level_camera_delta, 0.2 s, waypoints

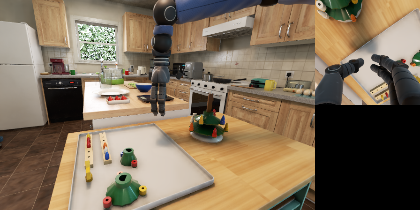R 17 179 586, 1 100 -5, -24 -4 -97, 18, tips 0 -21 176, 15 20 178, -15 19 178. Base. Camera 318, 1 26 97, 100 -3 0

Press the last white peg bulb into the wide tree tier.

R457509470500513501501t500500499i500500501m500500500
